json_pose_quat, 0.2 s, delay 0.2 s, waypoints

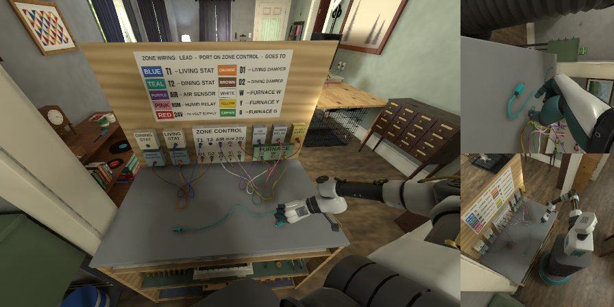R 319 -406 902, 67 10 -74, -16 99 0, 17, tips 15 24 125, 15 70 126, 6 43 74, -10 40 66, -21 39 59. Base. Head -25 39. Camera 68 -43 1557, 71 -32 -63, -42 -91 0
{"arm": {"position": [0.319, -0.406, 0.902], "rotation": [0.362, -0.073, 0.929, 0.026], "gripper": 0.017, "thumb": [0.015, 0.024, 0.125], "index": [0.015, 0.070, 0.126], "middle": [0.006, 0.043, 0.074], "ring": [-0.010, 0.040, 0.066], "little": [-0.021, 0.039, 0.059]}, "base": [0.000, 0.000, 0.000], "head": [-0.432, 0.680]}

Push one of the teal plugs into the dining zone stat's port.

{"arm": {"position": [0.318, -0.378, 0.908], "rotation": [0.364, -0.105, 0.924, 0.062], "gripper": 0.016, "thumb": [0.015, 0.025, 0.125], "index": [0.015, 0.069, 0.125], "little": [-0.021, 0.039, 0.058]}, "base": [0.000, 0.000, -0.001], "head": [-0.430, 0.686]}
